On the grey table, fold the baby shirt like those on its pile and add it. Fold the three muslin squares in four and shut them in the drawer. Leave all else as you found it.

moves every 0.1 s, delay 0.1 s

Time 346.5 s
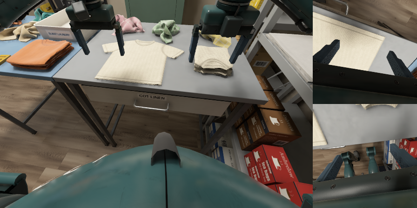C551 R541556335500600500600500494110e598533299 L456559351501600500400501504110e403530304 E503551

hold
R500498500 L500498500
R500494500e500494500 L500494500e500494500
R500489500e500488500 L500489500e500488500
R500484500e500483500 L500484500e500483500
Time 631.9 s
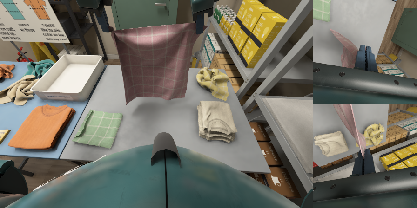C551 R535545362529591529500469595002e579510302 L458545365496593536509464593002e403511299 E503551

L500500499509510500500
L500500500510511500500
L500500500512512500500
L500500500512513499500
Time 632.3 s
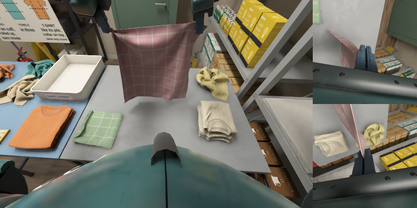C551 R535545362529591529500469595002e579510302 L458546365502588547520453586002e396514296 E503551

L500500499513513499500
L500499500513513499500e481508485
L501499500513513500500
L501499499513513500500
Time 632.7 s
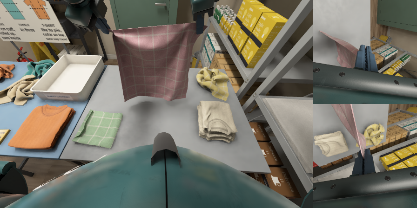C551 R536545362529591529500469595002e579510302 L458545365514576563536437569002e389517290 E503551

L501499499512513500500
L500499499512513499500
L500499499512513499500
L499500500513513499500
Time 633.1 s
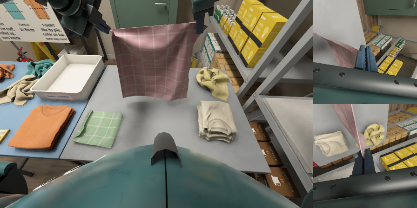C551 R536545362528591529500469595002e579510302 L458545365526566571545427551002e382523284 E503551

L499499500513513499500
L499499500513513499500
L499498500513513500500
L499498500513513500500
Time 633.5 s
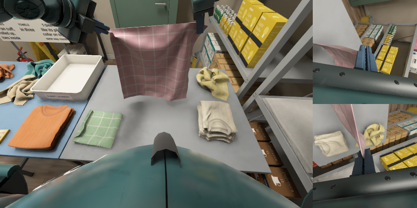C551 R536545362528591529500469595002e579510302 L458545365540551576552419527002e376528277 E503551

L499499500512512499500
L499499500511511499500
L499499500510510499500
L499499500508508499500
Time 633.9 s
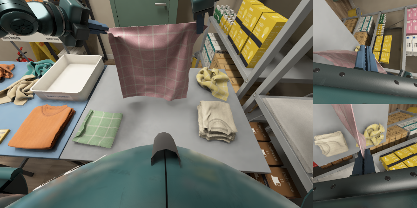C551 R536545362528591529499469595002e579510302 L457544365554538576555416503002e373532272 E503551

L499500500507507500500
L499499500504504500500
hold
L500500500
